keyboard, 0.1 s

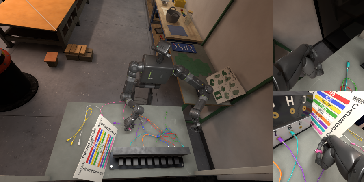R 109 1128 353, 18 93 -31, -93 5 -37, 1, tips 14 35 106, 21 57 108, 7 46 62, -10 43 56, -22 42 51. L 706 1093 354, -18 94 -30, -97 -12 21, 14, tips 17 -27 106, 17 -68 108, 6 -43 74, -10 -40 66, -22 -39 60. Base. Camera 2057, 12 81 57, 99 -15 0

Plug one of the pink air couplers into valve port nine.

R> d1 f16 w4 q2 j1 x1
